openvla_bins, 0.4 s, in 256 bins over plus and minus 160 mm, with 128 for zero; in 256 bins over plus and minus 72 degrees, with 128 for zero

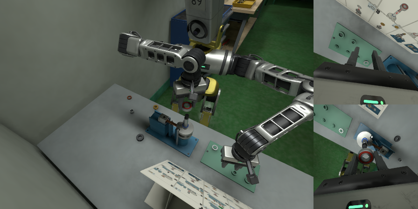R 125 3 612, 6 67 74, -98 17 -7, 46. L 301 252 602, 6 66 75, -97 -14 20, 39. Base. Camera 764, -5 -66 -75

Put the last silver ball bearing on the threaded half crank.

132 150 134 128 128 128 84 128 128 128 128 128 128 89 128 128 128
